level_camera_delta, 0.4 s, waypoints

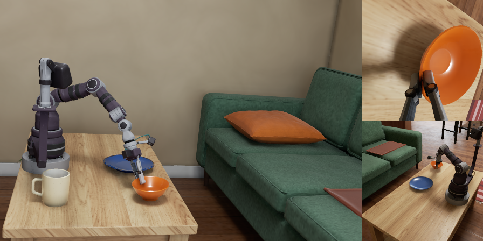R -84 541 1445, 37 87 -32, 66 -49 -57, 3. Camera 597, 2 22 98, 99 -10 0

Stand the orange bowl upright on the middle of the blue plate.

R497453511500500500497
